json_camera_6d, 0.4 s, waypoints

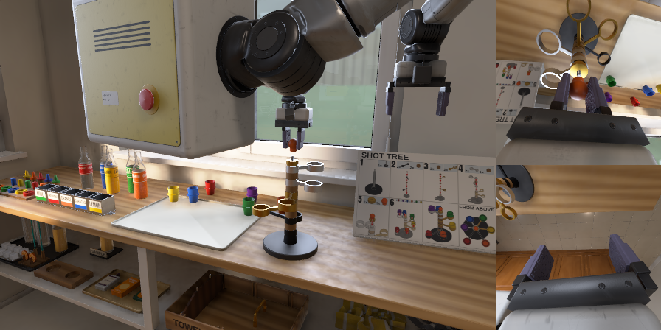R 374 -124 746, 1 97 23, 96 6 -27, 94. L 131 -61 962, 0 97 23, -91 -9 41, 28. Base. Camera 1294, 0 -97 -23
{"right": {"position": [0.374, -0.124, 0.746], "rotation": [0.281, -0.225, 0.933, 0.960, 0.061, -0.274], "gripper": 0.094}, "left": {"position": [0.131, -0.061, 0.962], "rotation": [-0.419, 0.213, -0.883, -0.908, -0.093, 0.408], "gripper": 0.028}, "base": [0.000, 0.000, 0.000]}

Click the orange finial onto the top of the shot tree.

{"right": {"position": [0.374, -0.124, 0.746], "rotation": [0.281, -0.226, 0.933, 0.960, 0.061, -0.274], "gripper": 0.094}, "left": {"position": [0.130, -0.045, 0.965], "rotation": [-0.419, 0.214, -0.882, -0.908, -0.093, 0.409], "gripper": 0.015}, "base": [0.000, 0.000, 0.000]}
